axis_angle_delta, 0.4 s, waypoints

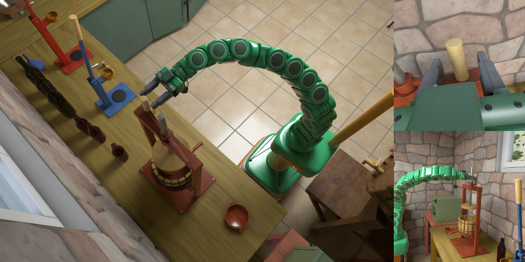R 633 -495 1490, 98 -10 -14, -10 -99 -1, 53. Camera 865 -58 2294, -29 -27 -92, -67 74 0

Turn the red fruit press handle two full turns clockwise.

position: 4.2 -0.3 -0.7; rotation: 0.00 0.01 -1.00 0.5; gripper: 4.4
